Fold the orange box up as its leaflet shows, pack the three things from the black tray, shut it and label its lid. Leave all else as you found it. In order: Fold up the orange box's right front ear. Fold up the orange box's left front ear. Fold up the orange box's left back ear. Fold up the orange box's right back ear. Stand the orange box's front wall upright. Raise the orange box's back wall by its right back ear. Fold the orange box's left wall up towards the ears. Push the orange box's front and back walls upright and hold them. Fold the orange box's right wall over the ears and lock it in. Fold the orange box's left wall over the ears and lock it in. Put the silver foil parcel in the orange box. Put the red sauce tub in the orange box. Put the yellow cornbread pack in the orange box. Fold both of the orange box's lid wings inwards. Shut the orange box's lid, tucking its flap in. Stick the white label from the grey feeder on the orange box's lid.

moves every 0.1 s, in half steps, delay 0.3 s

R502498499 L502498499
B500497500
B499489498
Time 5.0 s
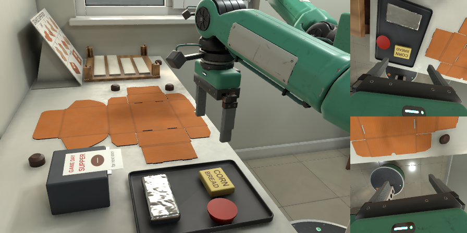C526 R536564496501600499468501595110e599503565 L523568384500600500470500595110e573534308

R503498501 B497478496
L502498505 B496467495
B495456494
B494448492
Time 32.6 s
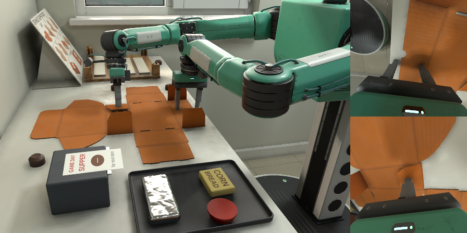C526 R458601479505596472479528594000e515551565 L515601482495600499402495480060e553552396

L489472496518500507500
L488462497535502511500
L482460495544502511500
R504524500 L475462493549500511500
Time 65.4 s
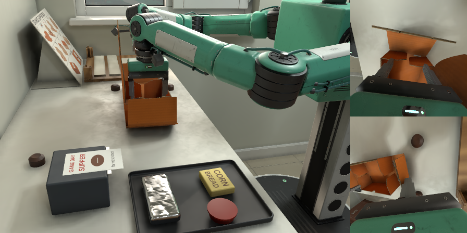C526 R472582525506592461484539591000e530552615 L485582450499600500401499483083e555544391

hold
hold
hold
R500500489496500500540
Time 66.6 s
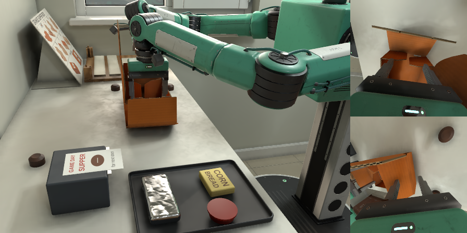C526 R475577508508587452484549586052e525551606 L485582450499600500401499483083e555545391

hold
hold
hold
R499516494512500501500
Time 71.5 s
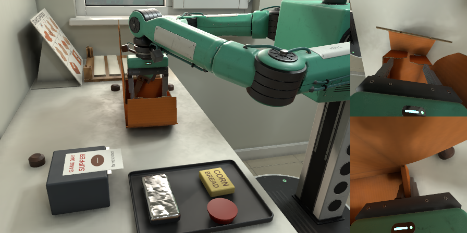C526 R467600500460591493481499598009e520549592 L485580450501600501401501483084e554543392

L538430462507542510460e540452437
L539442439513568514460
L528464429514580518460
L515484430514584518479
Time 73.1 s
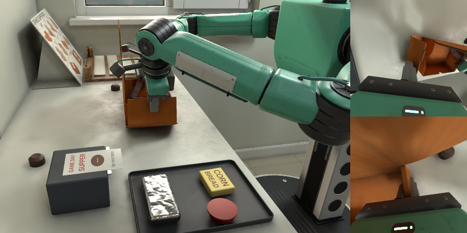C526 R467600500460591493481499598009e520549592 L490577429494593537483462591000e574551367

hold
hold
L496500511504500500540
L493498523507500501540
L490498537512500503540
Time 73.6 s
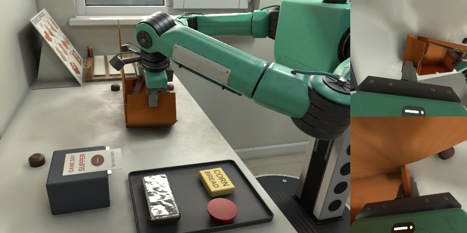C526 R467600500460591493481499598009e520549592 L489576432494593535483464592000e571549370

L489500551517500504500
L489504559519500503500
L490508561517500504500
L489510555510500502500
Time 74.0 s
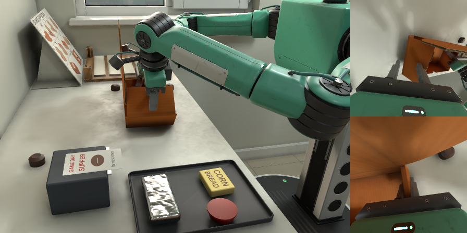C526 R467600500460591493481499598009e520549592 L488575436493591540484459590052e570550371

L490514548500500500500
L493522534488500497500
L496536521476500495500
L496548517464502494500
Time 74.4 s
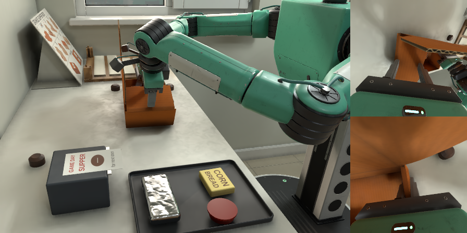C526 R467600500460591493481499598009e520549592 L486576448491586550485449585052e567555375

L497560519459502492500
L493570518459500496500
L490582517464498503500
L482590514471500513500
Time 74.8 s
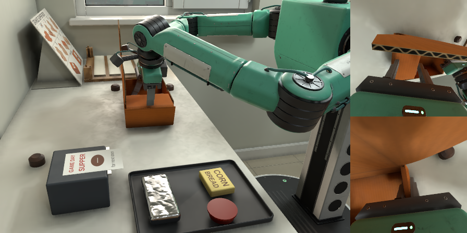C526 R467600500460591493481499598009e520549592 L485579453493594535483465592052e562550381

R494506501500500500500 L493506499502500499500 B500500500
L491506500511500495500
hold
hold
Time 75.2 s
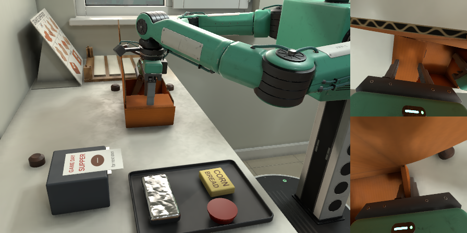C526 R467600500460591493481499598009e519549591 L485581453491600503482496598053e556543390

hold
hold
hold
hold
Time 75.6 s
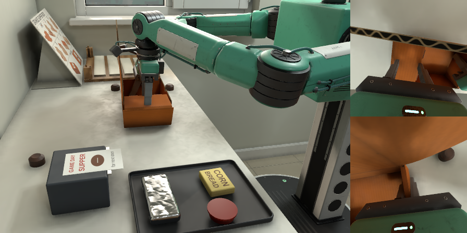C526 R466600501460591493481500598009e519549592 L483581453493600506482493598052e556543389

L505482498504502498516
L506454493507502495500
L505430476509502496500
R504508498 L509428457512502497500
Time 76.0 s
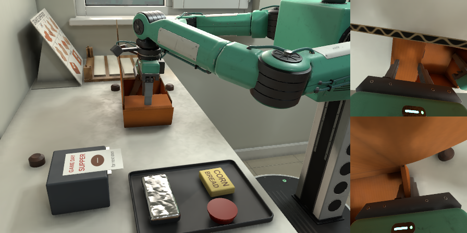C526 R466600501460591493481500598009e520549592 L483581453493599507482492598052e556543388

R504514498 L514450428514502498500
R504520498 L517478410514500498500
R503522497 L518502401517500499500
L517510403519500503500
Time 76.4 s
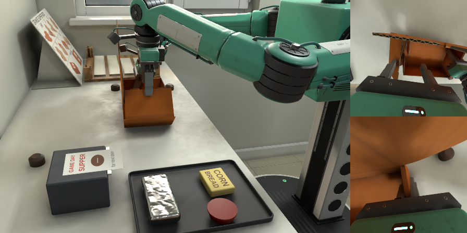C526 R466600501460591493481500598009e520549592 L484569449496599513483486598068e558538385

R504522498 L516518406521500504500
L514528413523500503500
L508558444520500502500
L505584481516500502500
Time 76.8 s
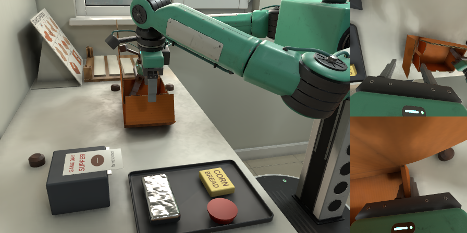C526 R466600501460591493481500598009e520549592 L488567429495597526484474595068e569541372

L501586513510500502500
R504522498 L497568528505500502500
L493526538503500501500
L493488544
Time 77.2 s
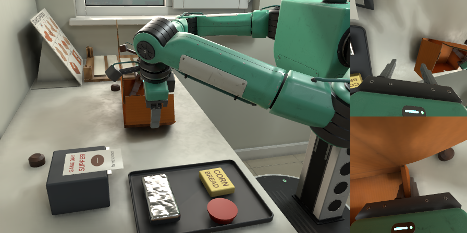C526 R466600501460591493481500598009e520549593 L490578416493591540485460590068e578551363

L492470547503500501500
L493474549504500500500
L492480552507500501500
L491486554507500501500
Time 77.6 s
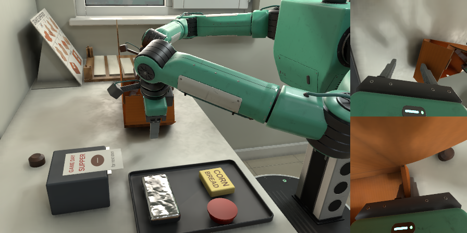C526 R466600501460591493481500598009e520549592 L489585423493590542485457589068e577555365

L491492554507500501500
L492498552507500501500
L494502546
L495504539
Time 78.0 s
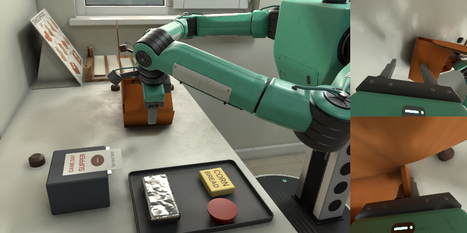C526 R466600501460591493481500598009e520549592 L487581434492588546485453587068e573555369

L495504524
L498502510
hold
hold
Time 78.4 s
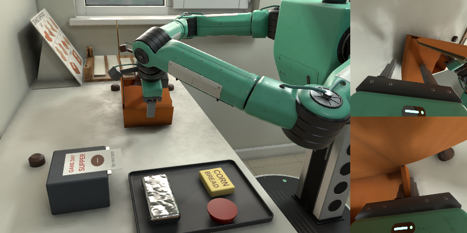C526 R466600501460591493481500598009e520549592 L485581444492587549485450586068e569556373

hold
hold
hold
L503500501
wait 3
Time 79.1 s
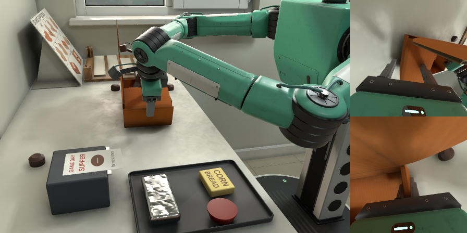C526 R466600501460591493481500598009e520549592 L485581445491587549485450586068e569556374

L497504512495500498484
L493510525488500499500
L492506532488502499500
L495502528488502499500
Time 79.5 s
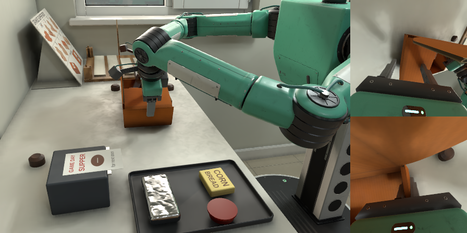C526 R466600501460591493481500598009e520549592 L485581445491587549485450586068e569556374

L496504526483500496500
L498510520479500496500
L499516513474500496500
L499524507470500496500
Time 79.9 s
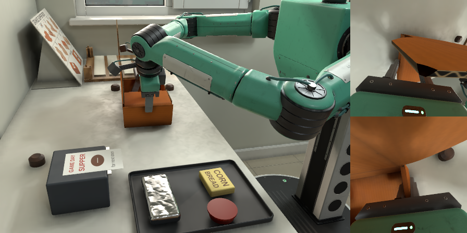C526 R466600501460591493481500598009e520549592 L484582451493591542485458589053e564554379

L495530504467498499500
L493534503466498506500
L487536501470498515500
L482536495473498523500
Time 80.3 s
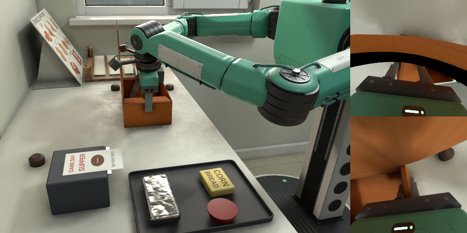C526 R466600501460591493481500598009e520549592 L483586454496597524484476596052e559550385

L479526483479500531500
L476516471485500535500
L477510467487500534500
L482510473489500529500
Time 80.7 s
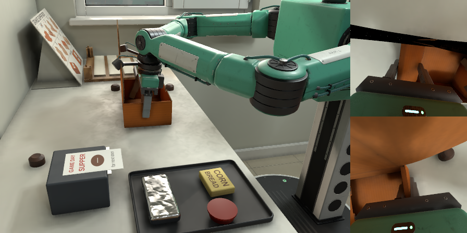C526 R466600501460591493481500598009e520549592 L481593454486599501483496599053e556547390

L491506484492500517500
L497502493
hold
hold
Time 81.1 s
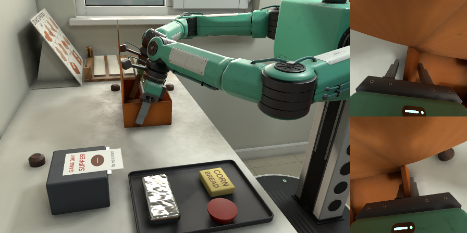C526 R466600501460591493481500598009e520549592 L476596449463592491484503599053e559548385

R504512498501500502535 L501502497500500500460
R505498498 L500502496500500500460
R516470502 L501502493498500501464
R528438503501500502500 L502504490
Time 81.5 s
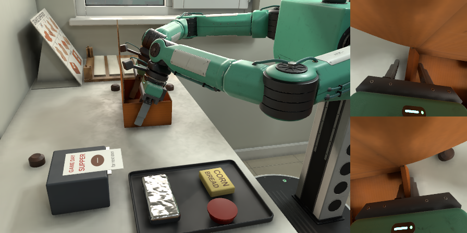C526 R466600501460591493481500598009e520549592 L476596448461591490483504599053e559548384

R544402505 L505508498
R549388511497506497500 L504508498
R535400524489530485500 L504512498
R513422536482556473500 L504516498
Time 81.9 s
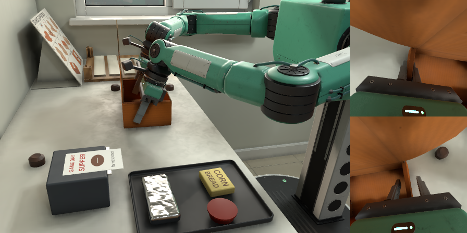C526 R470592501460592493482499598044e520546593 L475596447460591492484502599010e560548383

R500442539477570468500 L504522498
R493454540475574467500 L504532498
R491460539474574466500 L504538498
R491458539476574465500 L504536498
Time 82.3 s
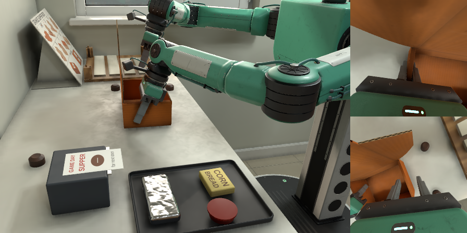C526 R475572507470595494510509599044e521537596 L475596447460591491484502599011e560548383

R490458537477574467500 L504542498
R489458535477574467500 L504544498
R487460534475574467500 L502528499
R486460532477572468500 L502512499496500500500
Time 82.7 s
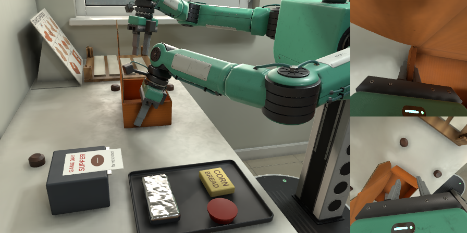C526 R473563515491599487563516576044e522536599 L475599447460591491484502599010e560549383

R490466526482558473500 L500506500
R494472520486542482500
R498484510492522491500
R501494502
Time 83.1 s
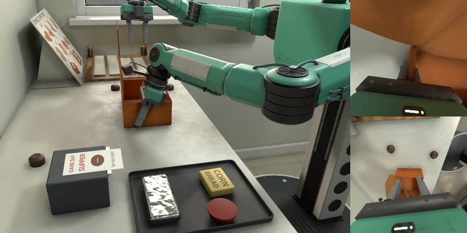C526 R470555523504596472595505531044e524536604 L476599447462592492484502599010e560549383

hold
hold
hold
hold
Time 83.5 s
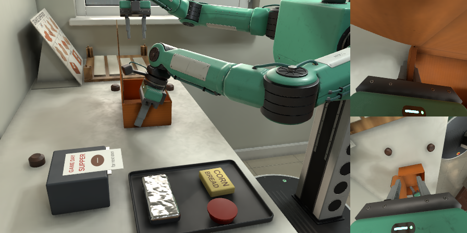C526 R470552525506594466599500517044e525536606 L476599447462592492484502599010e560549383

R503498501
R505498502
hold
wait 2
L499502498495500504540
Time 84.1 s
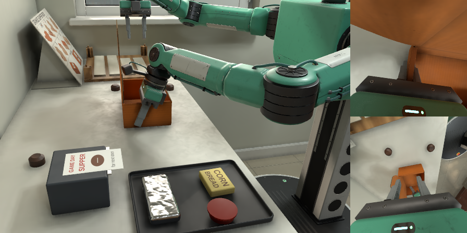C526 R470552525506594467599500517044e525536606 L476599447462592491484502599010e560549383

L502494499495500504540
L514468503497500503540
L532434508498500501526
L545402509498498501500
L548394501500494500500
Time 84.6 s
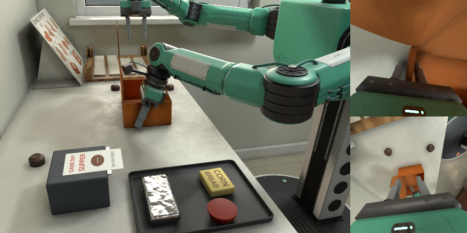C526 R470552525506594467599500517044e525536606 L476598447461592491484503599042e560549383

L541424458507474497500
L531464410512450493500
L524492380516436491500
L520502371518432490500
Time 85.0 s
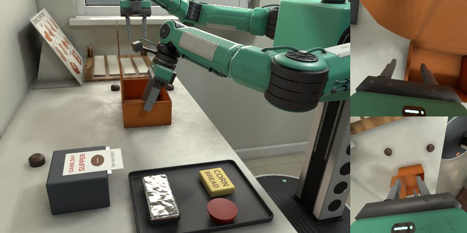C526 R470552525506594467599500517044e525536606 L484581449461591489482504598068e562540380

L518506372518432490500
L519508374516432491500
L517508375516432491500
L517506375516432491500
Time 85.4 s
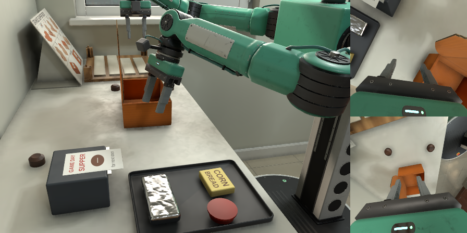C526 R470552525506594467599500517044e525536606 L489577426472595485443496582068e570539370

L518506376516432491500
L518506376516432491500
L518506376516432491500
L516506382516434491500
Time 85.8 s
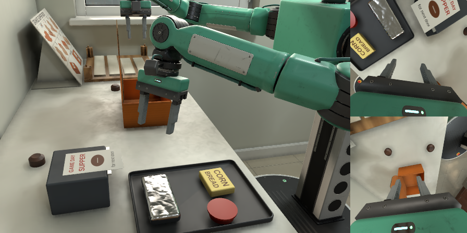C526 R470552525506594467599500517044e525536606 L492579399486598487410493544068e580541361

L513504405512448493500
L511502434509464496500
L507500466504480498500
L503498488500492500500
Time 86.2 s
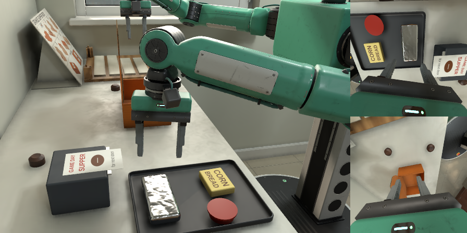C526 R470552525506594467599500517044e525536606 L496580373498600496400497494068e587543356

hold
hold
hold
hold
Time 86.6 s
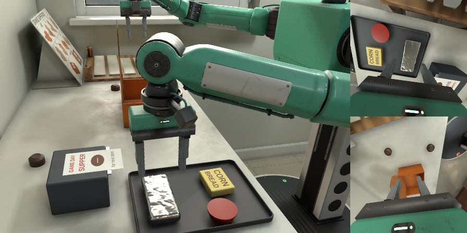C526 R470552525506594467599500517044e525536606 L497581364500600500403500476068e589543355

hold
L503496503
hold
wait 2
L499526503500502500503
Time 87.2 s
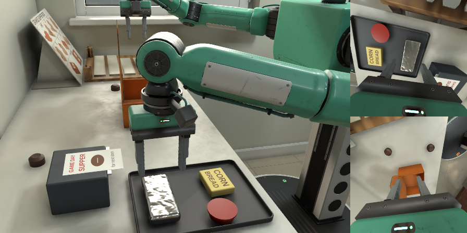C526 R470552525506594467599500517044e525536606 L497581364500600499403500476068e589543355

L496554506
L496572506500502500500
L497570503500502500500
L501554502
L501534502
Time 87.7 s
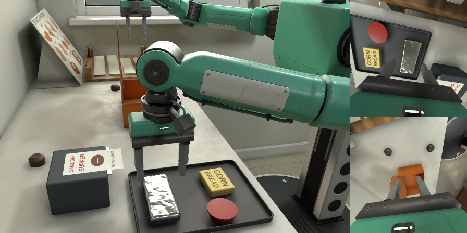C526 R470552525506594467599500517044e525536606 L496586364500600500403500477071e589545355

L503516501
L503506501
hold
hold
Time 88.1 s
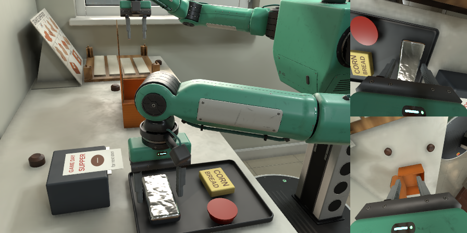C526 R470552525506594467599500517044e525536606 L496598365500600500402500478071e589550355

hold
L501496502500500500484
hold
hold
hold
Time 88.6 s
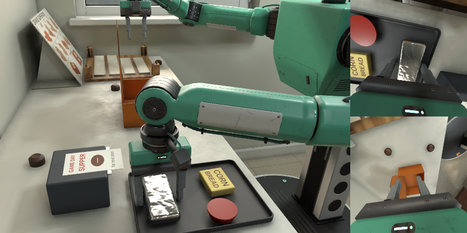C526 R470552525506594467599500517044e525536606 L496599365500600500402500478071e589550355

hold
hold
L502482499
L502456499
L501422506500502500500
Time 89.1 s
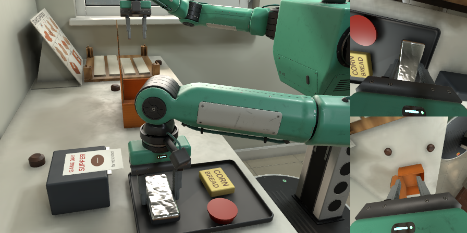C526 R470552525506594467599500517044e525536606 L496599365500600500402500478056e589550356

L502392514
L500394544501502497500
L499430588
R501500502 L496466622499502498500
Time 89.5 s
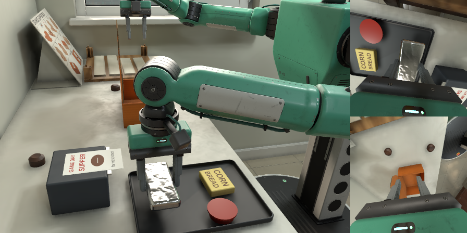C526 R470552524506594467599500517044e525536606 L496588365500600500402500479056e588547356

L497486632499502498500
L498490636e454486535
Re498500496 L500492635501500497500e454478540
L499490633e450484546
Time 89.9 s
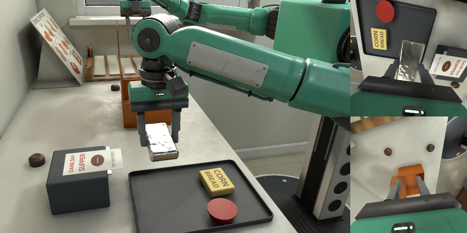C526 R470552525506594467599500517044e525536606 L495575385502600500402502480056e583542359

L498494634502502499500e443496555
L495494633502502499500e443498560
Re498494496 L493496634e442480567
L489496634502500499500e441472576
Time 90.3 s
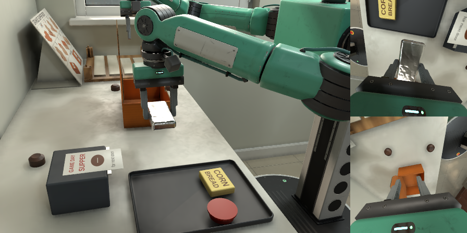C526 R470552525506594467599500517044e525536607 L494574413503600500402503480056e574538367

L485500631e441486585
L481498631502502499500e442494593
L481500631
L481500631
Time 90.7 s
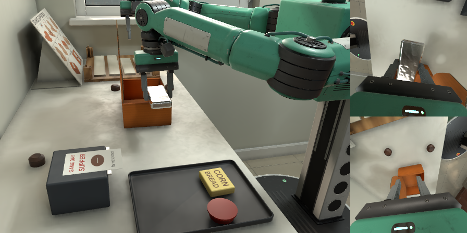C526 R470552525506594467599500517044e525536607 L492574442504600500402504481056e562535380

L481500631500500500500
L483508610
L486522574
L491524534
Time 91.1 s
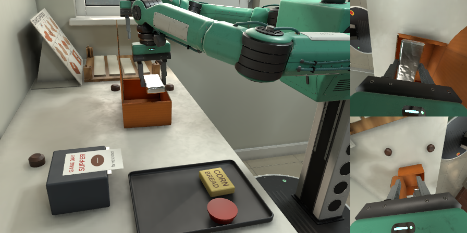C526 R470552525506594467599500517044e525536607 L487574470505600500402505482056e550533401

L496512511
L501502502
hold
hold
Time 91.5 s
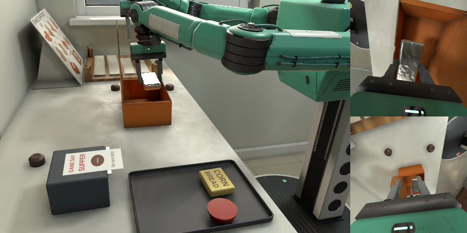C526 R470552525506594467599500517044e525536607 L484578485505600500402505482056e545535417

hold
hold
hold
hold
L503496497
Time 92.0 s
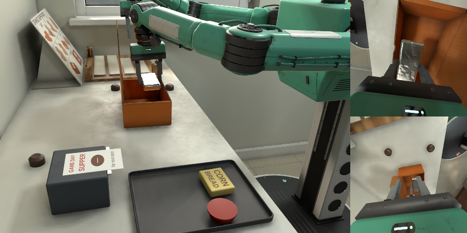C526 R470552525506594467599500517044e525536607 L484579485505600500402505482056e545535417

L502496495
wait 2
L504498498
L504502498
L503522497
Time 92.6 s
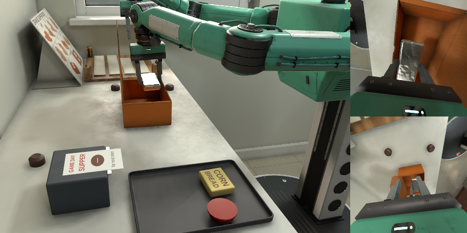C526 R470552525506594467599500517044e525536607 L484578484505600500402505482056e545535417

L502544495
L503562497500502500500
L503570497
L504564498
L504548498
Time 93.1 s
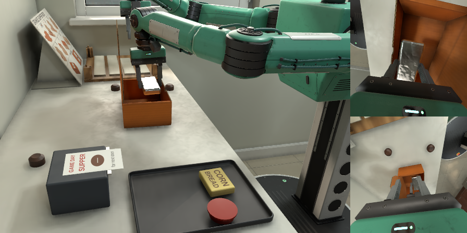C526 R470552525506594467599500517044e525536607 L484584484505600500402505482056e545538416

L504532498
L504520498
L503510501
hold
